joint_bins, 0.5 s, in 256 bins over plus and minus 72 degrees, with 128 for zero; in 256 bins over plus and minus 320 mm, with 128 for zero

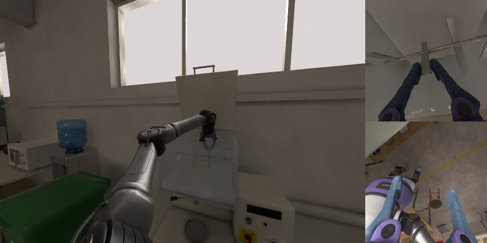R joints 156 38 -125 88 -42 105 -139, 410 -260 1383, 0 0 -100, 0 -100 0, 100. L joints 135 65 -123 62 -94 85 36, 533 675 1254, 31 31 -90, -70 71 0, 19. Torso joints 315. Camera 79 84 1471, 42 90 -8, 91 -42 0

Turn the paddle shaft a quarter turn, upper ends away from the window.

128 128 128 128 128 128 128 255 133 138 128 149 122 132 139 0 128
